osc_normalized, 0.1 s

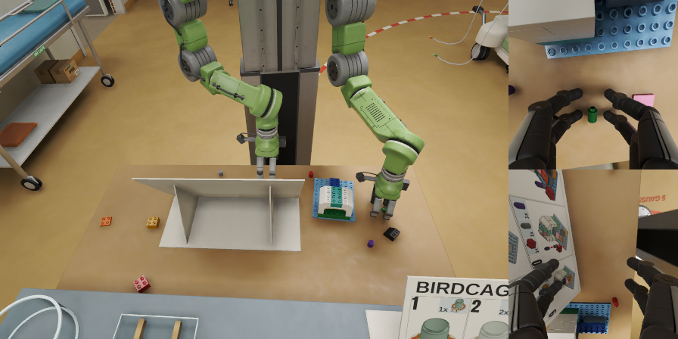R 240 -56 93, 0 0 -100, -99 14 0, 100, tips 19 -58 147, 18 58 146, -18 58 147, -18 -58 146. L 353 277 15, 0 0 -100, -95 30 0, 30, tips 19 23 147, 18 -23 147, -18 -24 147, -18 24 147. Base. Camera 904 -57 802, -68 -5 -73, 1 100 -7

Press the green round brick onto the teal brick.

[0.000, 0.000, 0.000, 0.000, 0.000, 0.000, -0.58, 0.000, 0.000, 0.000, 0.000, 0.000, 0.000, 0.000, 0.000, 0.000, 0.000, 0.000, 0.000, 0.000, 0.000, 0.000, 0.000, 0.000, 0.000, 0.68, 0.000, -0.006, 0.000, 0.000, 0.011, 0.000, 0.000, 0.009, 0.000, 0.000, -0.009, 0.000, 0.000, 0.000, 0.000]
